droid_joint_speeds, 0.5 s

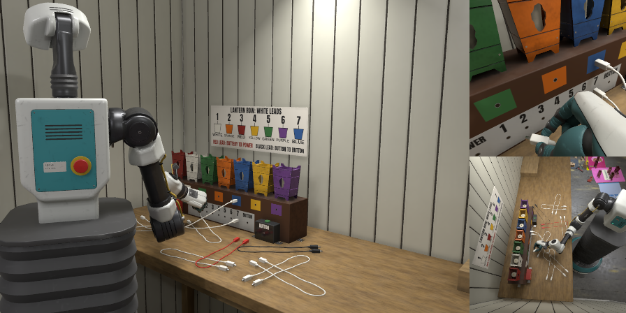R joints 10 15 89 -34 -77 124, 496 -465 73, 64 -21 -74, -31 -95 1, 0, tips 16 37 124, 16 58 126, 7 45 63, -10 43 56, -22 42 51. Torso joints 415. Base. Camera -1156 -86 530, 94 -31 -14, -31 -95 0

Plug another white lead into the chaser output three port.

[0.42, -0.20, -0.64, -0.33, -0.64, 0.74, 1.00, 0.001, 0.008, -0.004, 0.001, -0.007, -0.006, 0.000, 0.000, 0.000, 0.000, 0.000, 0.000, 0.000, 0.000, 0.000, 0.000, 0.000, 0.000, 0.000]
